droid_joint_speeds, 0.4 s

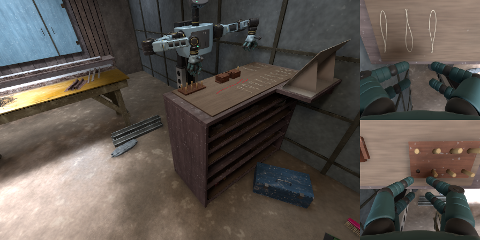R joints 90 75 -85 135 -87 93 -31, 349 -244 987, 1 1 -100, 1 -100 -1, 22, tips 19 -19 131, 19 19 131, -19 19 131, -19 -19 131. L joints 80 93 -68 129 -82 99 -54, 343 358 1025, 0 0 -100, 0 -100 0, 34, tips 19 25 109, 19 -25 110, -19 -25 110, -19 25 110. Torso joints 696. Base. Camera 1301 -957 1403, -71 41 -57, 55 83 -8

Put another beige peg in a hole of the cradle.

[-0.08, 0.20, -0.02, -0.02, -0.07, -0.06, -0.23, 0.80, 0.000, 0.000, 0.000, 0.000, 0.000, 0.000, 0.000, 0.000, 0.000, 0.000, 0.000, 0.000, 0.00, 0.00, 0.00, -0.01, 0.00, 0.00, 0.00, 0.69, 0.000, 0.000, 0.000, 0.000, 0.000, 0.000, 0.000, 0.000, 0.000, 0.000, 0.000, 0.000, 0.000, 0.000, 0.000, 0.000]
